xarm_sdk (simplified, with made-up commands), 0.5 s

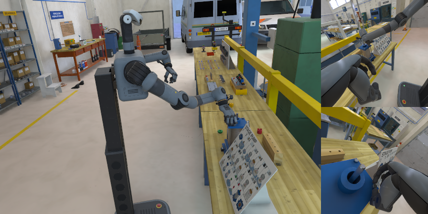R 632 -107 220, 1 -8 -100, 14 -99 8, 4, tips 15 31 107, 25 59 108, 6 44 72, -13 40 64. L 334 381 392, -33 -28 -90, -64 77 0, 10, tips 18 -28 108, 26 -65 109, 6 -44 74, -13 -40 67. Base. Camera 46 -1383 933, 11 92 -38, 99 -14 -7
right.set_servo_cartesian([632.4, -107.3, 219.7, 175.5, 0.2, 8.3])
right.set_gripper_position(33)
right.move_thumb(14.9, 31.3, 107.0)
right.move_index(25.1, 59.5, 108.2)
right.move_middle(5.6, 43.8, 71.7)
right.move_ring(-13.2, 40.1, 63.7)
left.set_servo_cartesian([333.7, 380.7, 392.4, 180.0, -25.6, -139.9])
left.set_gripper_position(90)
left.move_thumb(17.7, -27.6, 108.0)
left.move_index(25.6, -64.9, 109.0)
left.move_middle(5.6, -43.6, 74.4)
left.move_ring(-13.1, -40.5, 66.5)
base.move(0.0, 0.0, 0.0)

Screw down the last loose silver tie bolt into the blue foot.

right.set_servo_cartesian([630.7, -106.6, 220.3, 175.7, 0.0, 8.8])
right.set_gripper_position(84)
right.move_thumb(17.0, 28.5, 108.1)
right.move_index(25.1, 65.5, 108.2)
right.move_middle(5.6, 43.7, 75.1)
right.move_ring(-13.2, 40.2, 65.7)
left.set_servo_cartesian([331.8, 379.9, 393.2, 180.1, -25.5, -139.9])
left.move_thumb(18.0, -27.5, 108.0)
left.move_index(26.1, -65.0, 109.0)
left.move_middle(5.6, -43.7, 74.4)
left.move_ring(-13.2, -40.4, 66.1)
